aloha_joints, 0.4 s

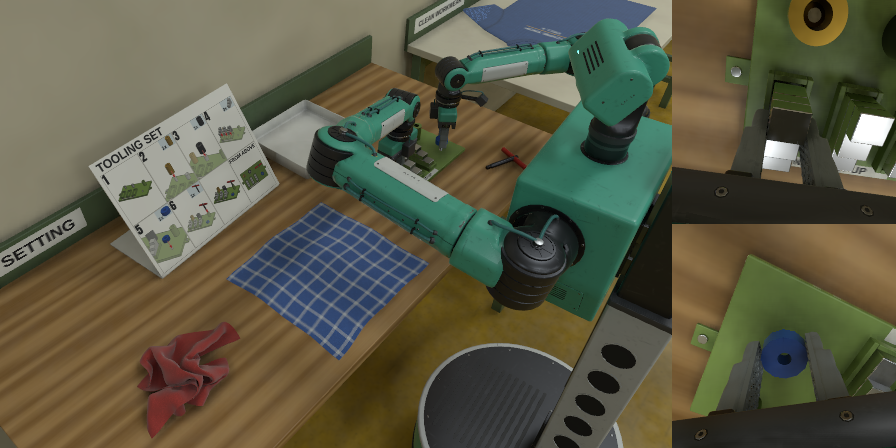R joints 80 64 -85 115 85 -89 -161, 513 -326 49, -1 0 -100, -53 85 1, 35. L joints 98 1 -105 86 98 -75 79, 542 -117 51, 2 0 -100, -7 -100 0, 25. Torso joints 563. Base. Camera -62 946 1023, 43 -58 -69, -80 -60 -1
[1.704, 0.018, -1.838, 1.497, 1.706, -1.316, 1.376, 0.23, 1.403, 1.112, -1.485, 2.006, 1.479, -1.547, -2.808, 0.31, 0.563, 0.000, 0.000, 0.000]

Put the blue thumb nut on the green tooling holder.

[1.696, 0.013, -1.858, 1.494, 1.702, -1.294, 1.379, 0.00, 1.403, 1.112, -1.485, 2.007, 1.479, -1.547, -2.808, 0.22, 0.563, 0.000, 0.000, 0.000]
